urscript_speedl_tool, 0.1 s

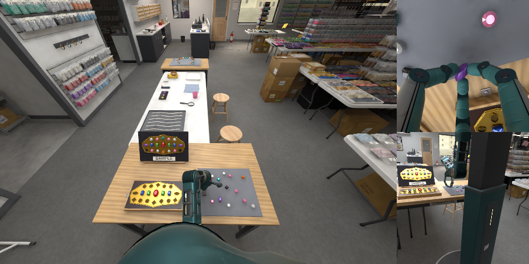R 24 788 315, 1 100 1, -77 1 -64, 16, tips 0 -16 153, 14 8 152, -14 8 152. Base. Head -19 45. Camera 833, 0 71 71, 100 0 0

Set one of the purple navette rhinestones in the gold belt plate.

speedl(in_tool([-0.158, 0.188, -0.068, -0.04, 0.00, -0.56]), a=5)
rq_move(253)
set_thumb([0.000, 0.000, 0.000])
set_index([0.000, 0.000, 0.000])
set_middle([0.000, 0.000, 0.000])
set_base([0.000, 0.000, 0.00])
set_head([0.00, 0.00])
